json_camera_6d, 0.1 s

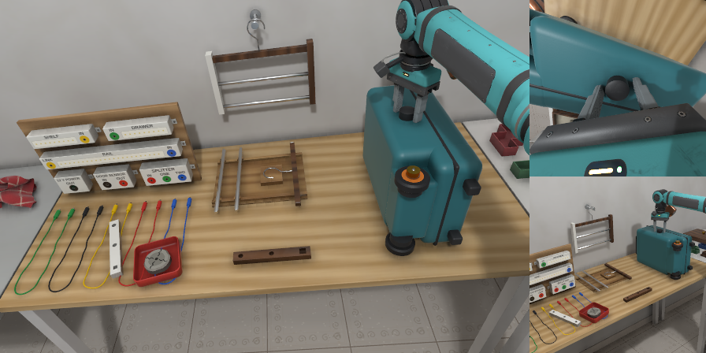R 347 -157 898, 12 74 66, -51 -52 68, 52. Camera 1570, -12 -74 -66
{"arm": {"position": [0.347, -0.157, 0.898], "rotation": [-0.851, 0.419, -0.316, -0.510, -0.521, 0.684], "gripper": 0.052}}

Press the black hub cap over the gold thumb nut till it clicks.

{"arm": {"position": [0.347, -0.158, 0.897], "rotation": [-0.851, 0.419, -0.316, -0.510, -0.520, 0.685], "gripper": 0.012}}
